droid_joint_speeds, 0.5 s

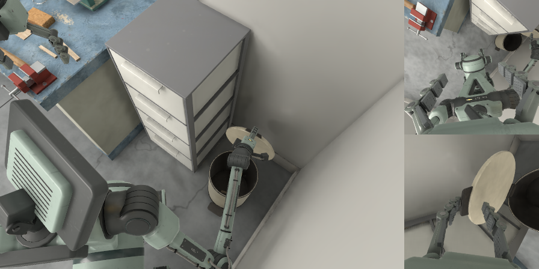R joints -33 28 43 118 29 -55 -65, 390 -613 602, 63 -42 -65, -47 47 -75, 55. L joints 156 7 -112 70 -26 105 -122, 407 -29 1139, 0 0 -100, 0 -100 0, 116. Torso joints 204. Camera -40 -358 1624, 41 -4 -91, -12 -99 -1

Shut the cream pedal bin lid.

[0.02, -0.34, 0.11, 0.16, -0.02, 0.01, -0.29, 0.62, 0.00, 0.00, 0.00, 0.00, 0.00, 0.00, 0.00, 0.00, -0.001]
